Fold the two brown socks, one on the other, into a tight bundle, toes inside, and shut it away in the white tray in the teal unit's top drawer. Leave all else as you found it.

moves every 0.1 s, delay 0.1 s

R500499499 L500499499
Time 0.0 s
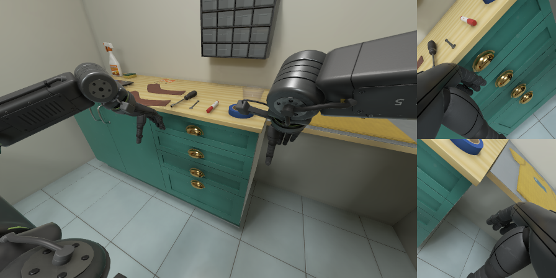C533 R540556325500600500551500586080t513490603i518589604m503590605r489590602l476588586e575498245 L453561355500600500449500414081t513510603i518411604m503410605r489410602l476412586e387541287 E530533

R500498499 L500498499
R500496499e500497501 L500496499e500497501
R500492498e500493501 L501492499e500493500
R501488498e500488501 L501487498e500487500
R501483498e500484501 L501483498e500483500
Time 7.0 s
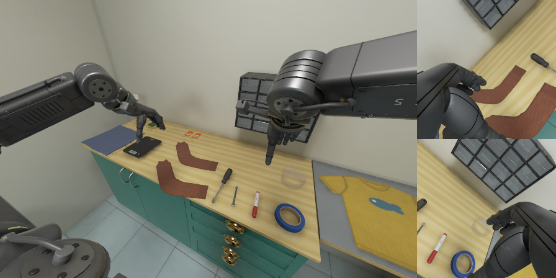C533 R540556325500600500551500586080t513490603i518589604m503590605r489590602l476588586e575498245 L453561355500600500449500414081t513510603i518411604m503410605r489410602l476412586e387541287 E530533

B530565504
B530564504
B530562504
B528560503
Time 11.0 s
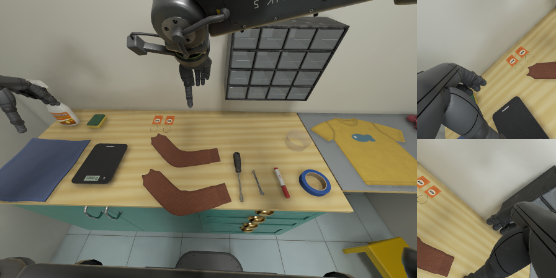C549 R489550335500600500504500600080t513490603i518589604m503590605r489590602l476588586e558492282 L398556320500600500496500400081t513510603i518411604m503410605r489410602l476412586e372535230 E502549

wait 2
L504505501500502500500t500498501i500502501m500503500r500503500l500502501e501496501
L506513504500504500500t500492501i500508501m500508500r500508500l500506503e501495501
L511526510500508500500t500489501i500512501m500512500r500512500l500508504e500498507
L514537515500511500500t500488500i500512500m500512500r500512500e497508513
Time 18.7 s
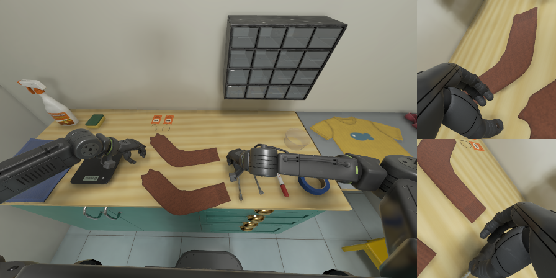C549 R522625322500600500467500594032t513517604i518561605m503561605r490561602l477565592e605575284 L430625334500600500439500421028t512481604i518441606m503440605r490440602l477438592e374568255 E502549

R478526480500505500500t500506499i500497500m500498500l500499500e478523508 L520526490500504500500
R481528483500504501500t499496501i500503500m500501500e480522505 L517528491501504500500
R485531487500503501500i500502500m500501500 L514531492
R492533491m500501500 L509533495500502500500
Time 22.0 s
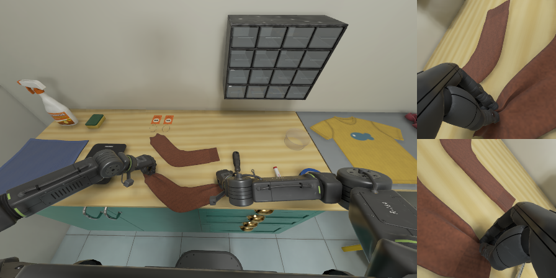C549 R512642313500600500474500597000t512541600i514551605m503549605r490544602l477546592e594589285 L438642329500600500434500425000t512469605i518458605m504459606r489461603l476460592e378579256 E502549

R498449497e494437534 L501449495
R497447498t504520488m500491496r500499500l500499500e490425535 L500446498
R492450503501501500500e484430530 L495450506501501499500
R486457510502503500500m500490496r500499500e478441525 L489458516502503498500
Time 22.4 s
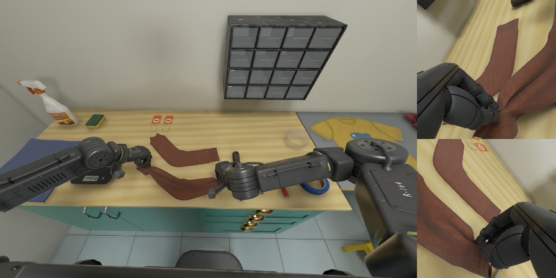C549 R511625313499600500474500597000t513542600i519547605m503548605r490543602l477545592e593572295 L438625328500600500434500425000t512468605i518458605m504459606r489462603l476460592e375571255 E502549

R477468520504504501500t504520488i497483492l500499500e468453522 L481469529503505497500
R471478527505505501500i497482492r500499500e461460521 L474478540504505496500
R467485532506506501500e456463519 L471485546505506495500
R468489531506506501500t504521487i498481491m502490495r500499500l500499500e455466515 L471489546505505495500
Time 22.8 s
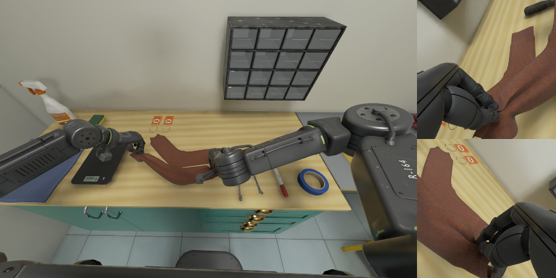C549 R503616320499600505479495598000t513543600i518547605m502547605r490542602l477544592e583554303 L432615339504600503430505428000t512468605i518458605m504459606r489462603l476460592e375568257 E502549

R474490525506505501500r500499500e463472510 L477490537504505496500
R483492517e473481505 L484492526503503498500
R492495508503502501500m500489495e488490503 L493495513502502499500
R498497503
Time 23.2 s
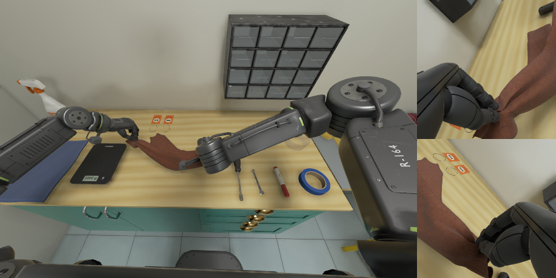C549 R495612328499599510484489598000t513544600i518547605m504549606r490541602l477543592e571543307 L424611351509599507427511433000t512468605i518458605m504459606r489462603l476460592e378572263 E502549

L501499500
R501500499r500499500
Rl500499500
hold
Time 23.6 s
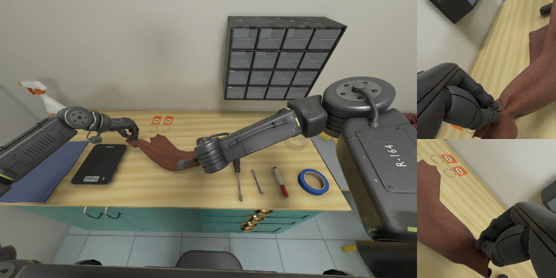C549 R494612329498599511485488598000t511545599i518542604m502549606r490541602l477543592e569544307 L424612352509599508427512433000t512468605i518458605m504459606r489462603l476460592e379573264 E502549

hold
hold
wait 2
R502504501e499499500 L502504501
R503510504e496498500 L503509504
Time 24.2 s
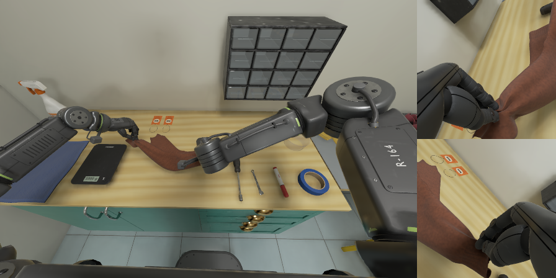C549 R494612329498599511485488598000t511545599i518542604m502549606r490541602l477542592e569544307 L424612352509599508427512433000t512468605i518458605m504459606r489462603l476460592e379573264 E502549

R505519510e495499501 L505518510
R506526517e497506501 L506525516
R509530523 L508530523e518520521
R510532526e504524501 L510532527
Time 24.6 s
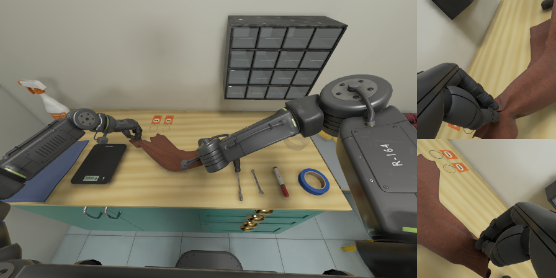C549 R495618333498599511485488598000t511545599i518542604m502549606r490541602l477542592e568542308 L425618356509599507427512433000t512468605i518458605m504459606r489462603l476460592e381576267 E502549

R512530529e507526501 L511530529
R512531529500500500500 L511530529
R512530528498500500500 L511529528500500502500
R511528527497500500500 L510527528499500503500
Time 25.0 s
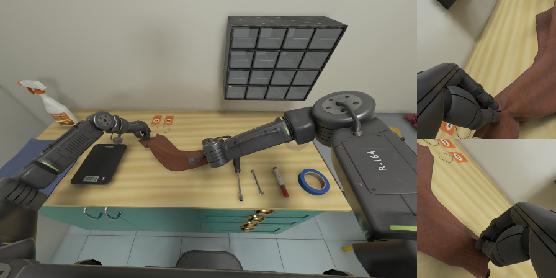C549 R498630343498599511485489598000t511545599i518542603m502549606r490541602l477542592e569551307 L428630366509599507427512433000t512468605i518458605m504459606r489462603l476460592e389583275 E502549

R510526526496500500500 L510526527497500505500
R510524526495500499500e493511501 L510524526497499505500
R510523525494500499500e492510501 L510522525496499505500
R509521524495500500500e491510501 L509521523497500505500
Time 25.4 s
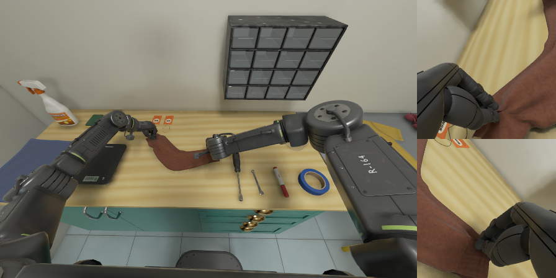C549 R502639352499600505485495599000t511545599i518542603m502549606r490541602l477542592e569556307 L431638376505600504427506432000t512468605i518458605m504459606r489462603l476460592e400587286 E502549

R507516518496500500500e494512500 L507516518497500504500
R505512513497500500500e494511500 L506511512498500504500
Re496508500 L504505506
R502502502
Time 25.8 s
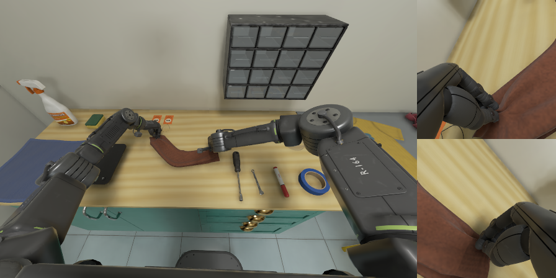C549 R504644358500600500485500599000t511545599i518542603m502549606r490541602l477542592e566559307 L433644382501600500426500432000t512468605i518458605m504459606r489462603l476460592e411586294 E502549

hold
hold
R501498499t505518489i498487493l500501500 L501498498t506465480
Rt503507496i499495497m502495497r499506501l499506501 L501497498t504476488i498511495m500502497r499494501l499494501
R501497499t501484504i500510501m502507499r499517501l498515501 L501496498t502499498i500492500m499487501r499484501l498484502
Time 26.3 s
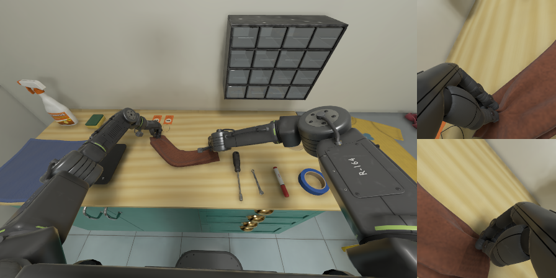C549 R504645359500600499485500599000t512546599i518542603m502549606r490541602l477542592e566560307 L433644382500600500426500432000t512468605i518458605m504459606r489462603l476460592e413586296 E502549

R501496498t501468506i499522502m501514499r499523500l500521500 L501495498t501517500i501479500m499477501r499475500l500475500
R501492498t501465505i499520501m501513499r500518499 L500492499t502521500i503478499m500481500r500481500l501481499
R502487498t501477502i499514501m500511500r501510499l501510499 L499487499m500488499r501492499
R505478498t500492500m500505500r501504499l501506499 L498478498t500508500i500493500m500494499r501495499l501494499
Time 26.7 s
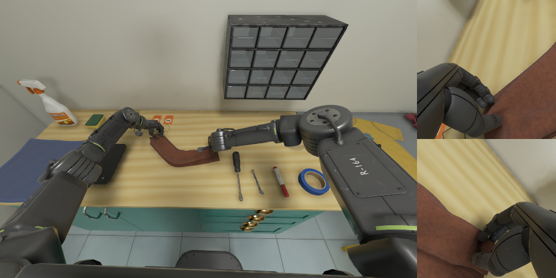C549 R504643359500600500485500599027t513520605i518559605m503561605r488562603l476562592e566559307 L433643382500600500426500432027t513479605i518441606m503440606r488439603l476438593e412585295 E502549

R510470496500499501500t500499500 L497470496500499500500t500502500m500497500
R522467492499496503500i500501500 L494468491500497500500
R535470488497493506500 L491471485500495500500i500501500
R549475484496490508500 L488477478500492500500
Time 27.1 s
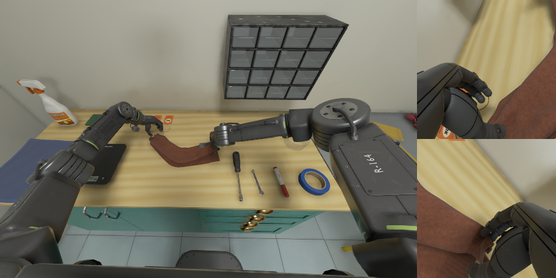C549 R507635358498600499483500599040t513512605i517565605m503566605r489566602l477568591e572554306 L432635382500600500427500431041t513487604i518434606m503434605r489435602l476432592e407583294 E502549

R559478481495488510500e563476470 L486481473500491500500
R565480480495486511500e564479463 L484484470500490500500
R567481479494486512500e562487457 L483486469500489499500
R567482479494486512500e560500451 L483486469500489499500
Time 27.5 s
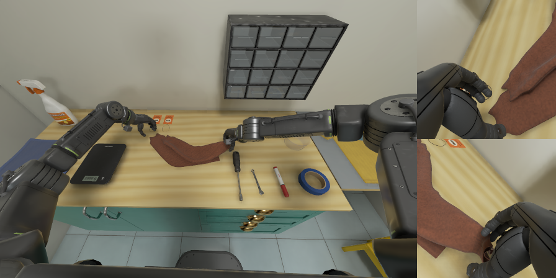C549 R524627352489599494470503595040t513513605i518565605m503566605r489566602l477568591e593546297 L427628374499600500434500425040t513487604i518434605m503434605r489434602l477432592e396582285 E502549

R567482479494486512500e555510447 L483487469500489499500e472487471
R566482479495486512500 L484486469500489500500
R566482480495486513500 L483486469500489500500
R564482480495486513500 L484487470499490500500
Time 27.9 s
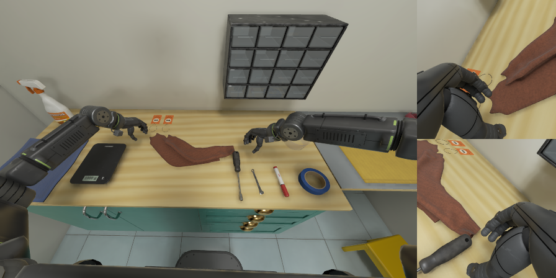C549 R546621345477596484455504589040t513513605i518565605m503566605r489566602l477568591e612548280 L421623364500600501445501416040t513487604i518434605m503434605r489434602l477432592e385578274 E502549

R560483481496487512500 L485487472499491500500
R548486484497489510500 L488490478499492500500
R535490488497492507500 L491493484
R520495493 L495496491500497500500
